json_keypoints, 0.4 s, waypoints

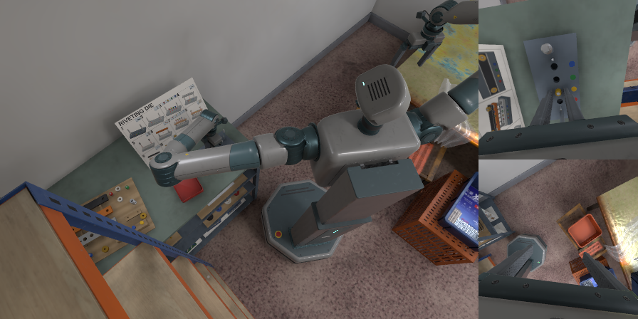R 452 -414 314, 0 0 -100, 0 -100 0, 128. L 302 548 38, -8 12 -99, -82 -57 0, 29. Base. Camera -330 455 1253, 42 -4 -91, -15 -99 -3
{"right": {"points": [452.0, -413.9, 433.7, 451.9, -339.9, 313.7, 451.8, -487.9, 313.7]}, "left": {"points": [311.6, 534.3, 156.7, 282.0, 534.5, 37.9, 321.9, 562.0, 37.9]}, "base": [0.0, 0.0, 0.000]}

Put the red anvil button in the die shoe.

{"right": {"points": [451.7, -414.0, 433.8, 451.6, -339.9, 313.9, 451.5, -487.9, 313.7]}, "left": {"points": [311.4, 533.2, 286.4, 281.9, 533.3, 167.6, 321.8, 560.8, 167.6]}}
